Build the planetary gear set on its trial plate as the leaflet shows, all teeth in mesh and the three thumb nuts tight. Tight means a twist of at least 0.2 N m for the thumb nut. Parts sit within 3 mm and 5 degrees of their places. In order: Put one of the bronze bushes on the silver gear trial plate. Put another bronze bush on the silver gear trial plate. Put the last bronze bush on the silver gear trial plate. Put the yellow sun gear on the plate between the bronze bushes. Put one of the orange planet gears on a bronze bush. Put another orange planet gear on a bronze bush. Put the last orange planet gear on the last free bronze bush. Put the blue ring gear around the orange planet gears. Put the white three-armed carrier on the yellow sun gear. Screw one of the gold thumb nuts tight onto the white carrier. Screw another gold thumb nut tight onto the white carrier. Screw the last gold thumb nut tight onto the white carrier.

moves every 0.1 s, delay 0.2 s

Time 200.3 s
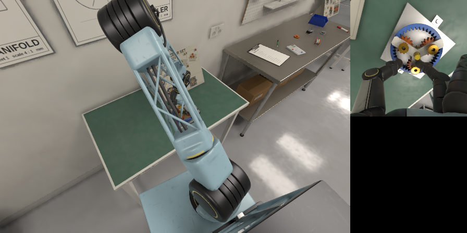C552 R509700418501600500591499458033t500473675i530625657m500529679r470625657e476541352

R504501477m500489498
R532500478m500486497
R533499496m500494499
R513500516m500501500
R511501526e498512513
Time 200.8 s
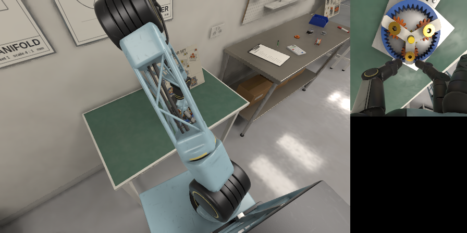C552 R511701406500600500591500458031t500472675i530625657m500526678r470625657e479536349

R520501522t500507499e501511514
R507499514t500508499
R486500507500499500500t500509498
R479500501500492500500t500504499
R490500497501485500500t500499500
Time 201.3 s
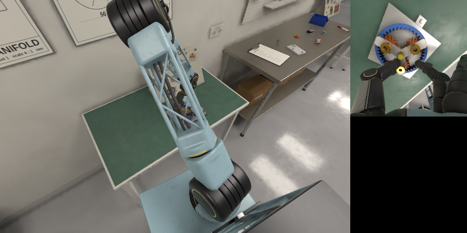C552 R517701414500600500591500458033t500470676i530625657m500526678r470625657e480539355

R498500495501480500500
R498500493500477500500
R496500494500480500500
R498500495500485500500
hold
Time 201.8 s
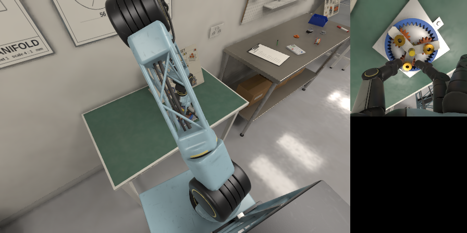C552 R511701413500600500599500485031t500472676i530625657m500526678r470625657e482537353

R499500499500498500500
hold
hold
R502500503500508500500
R503500505500515500500
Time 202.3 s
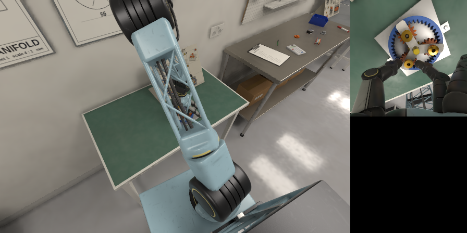C552 R511701412500600500600500499032t500471676i530625657m500526678r470625657e484535353

R503500506500521500500
R502500507500523500500
R502499506500520500500
R500499506500515500500
R490500509500508500500
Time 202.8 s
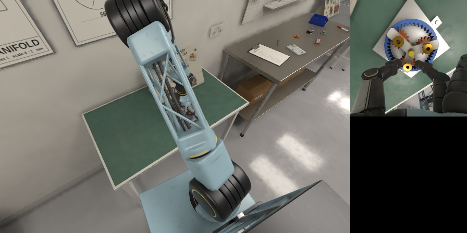C552 R512701414500600500596500471032t500471676i530625657m500526678r470625657e480538353

R481500511
R486500499
R495500483
R491500476m500496499
R484500477m500492498
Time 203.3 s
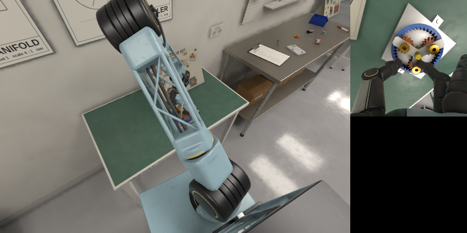C553 R508700418500600500591500458035t500471676i530625657m500530679r470625657e475541352

R506501477m500487498e504492494
R533501478m500485497
R531500495m500494499
R512499516m500501500
R511500526t500505499m500503501
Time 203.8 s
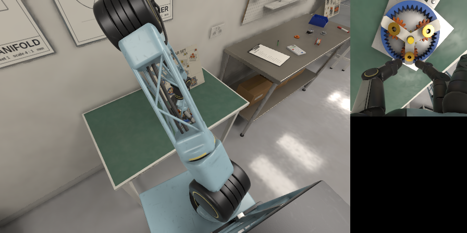C552 R511701406500600501591500458030t500471676i530625657m500525678r470625657e479536349

R518500523t500507499
R496499521t500508499
R466500518t500508498
R466501502t500502499
R487500484t500499500
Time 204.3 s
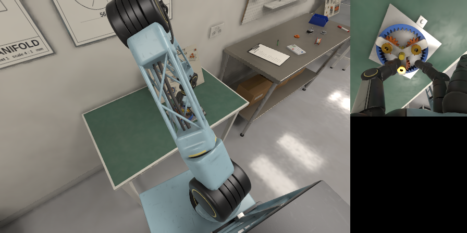C553 R517701414500600500591500458034t500469676i530625657m500526678r470625657e479540354

R490500476
R484500477m500493498
R504501477m500489497
R532500479m500486497
R532499496m500494499
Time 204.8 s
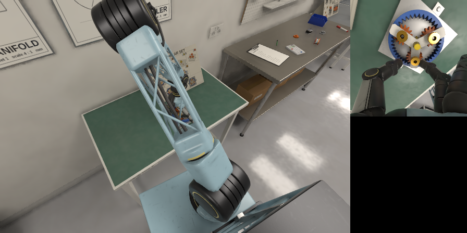C552 R505701411500600500591500458041t500472676i530625657m500536680r470625657e474538349

R513500516m500500501
R512501525m500502501
R520501522t500506499m500502501
R507499514t500508498m500502500e496508506
R485500507500499500500t500509498
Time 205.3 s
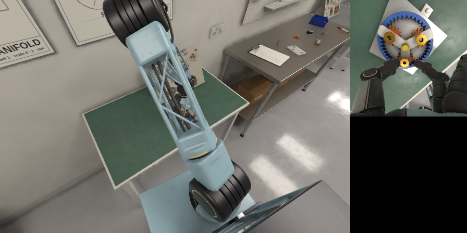C552 R514701410500600500591500458035t500466677i530625657m500524678r470625657e481537353

R479500501500492500500t500503499
R490500497500485500500t500499500
R498500495500480500500
R497501493500477500500
R497500494500480500500
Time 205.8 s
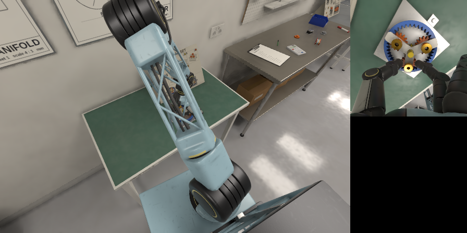C552 R512701415500600500595500468030t500473675i530625657m500527678r470625657e479539353

R499499495500485500500
R499500497500492500500
R499501499
hold
hold
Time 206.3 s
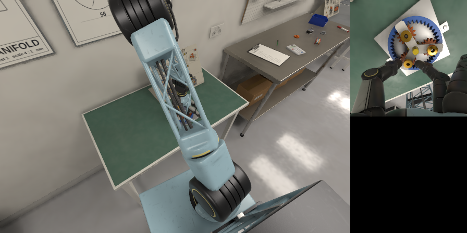C552 R511701412500600500600500499032t500472675i530625657m500527678r470625657e483536353

Rt500501500m500498500
Rt500504500m500495500
hold
Rt500504500m500495500
Rt500504500m500495500
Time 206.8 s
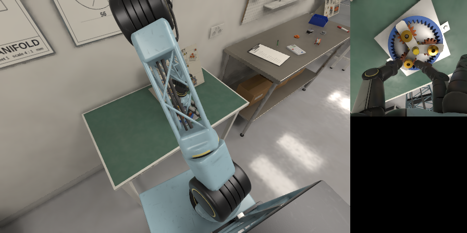C552 R511701412500600500600500499027t500473675i530625657m500524678r470625657e484536353

Rt500499500m500495500
Rt500504499m500492497r500499501
Rt500516494i500496503m500475489r500495504
Rt500527488i500493506m500461478r500493506
Rt500529486i500492506m500458475r500493506
R500499500500502500500t500529486i500492506m500457475r500492506
R500499500500510500500i500492506r500492506
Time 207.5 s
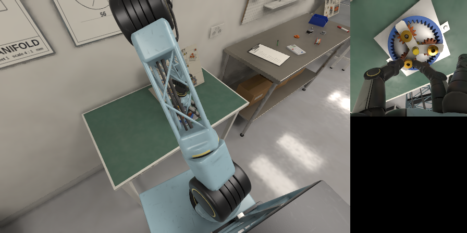C552 R511701412500600500600500499018t500477675i530621660m500519677r470621660e484536353

R500499499500519500500i500492505r500492506
R500499499500529500500i500492505r500492505
R500499499500537500500i500492505r500492505
R499499499500541500500i500492505
R499499500500542500500i500492505r500494503
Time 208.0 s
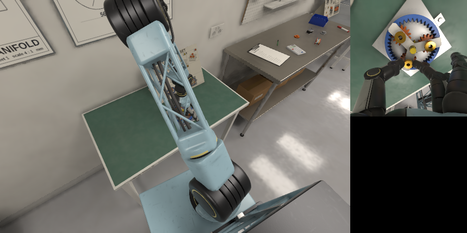C552 R511701412500600500596500473017t500478675i530608669m500519677r470609669e480538352

R499499499500540500500e477512494
R498499499500536500500
R496499498500529500500r500496502
R495499497500520501500
R495499498500510501500t500526488r500496502
